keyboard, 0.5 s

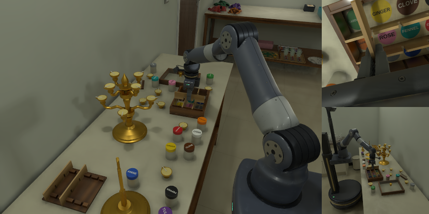R 144 649 1026, 0 100 0, 29 0 96, 4. Base. Camera 729, 0 57 82, 100 0 0

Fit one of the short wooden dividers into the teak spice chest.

> f11 x4
